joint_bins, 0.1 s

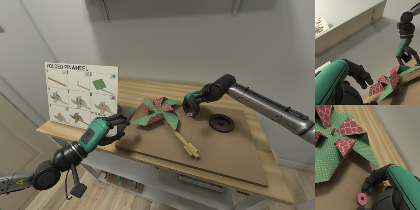R joints 83 23 -71 81 61 -60 13, 630 22 38, 0 1 -100, 74 68 0, 33, tips 15 23 125, 24 71 126, 6 71 126, -10 40 66, -21 39 60. L joints 78 111 -108 144 -88 -36 151, 425 249 103, 74 -30 -61, -56 23 -79, 30, tips 15 -24 124, 24 -69 125, 6 -69 125, -10 -40 66, -21 -39 59. Torso joints 151. Base. Head 17 26. Camera 198 27 439, 72 26 -64, 28 -96 -7

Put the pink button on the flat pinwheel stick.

127 128 128 128 127 129 128 87 128 128 128 128 128 128 128 128 128 128 128 128 128 128 128 128 128 128 128 128 128 128 79 128 128 128 128 128 128 128 128 128 128 128 128 128 128 128 128 128 128 128 128 128
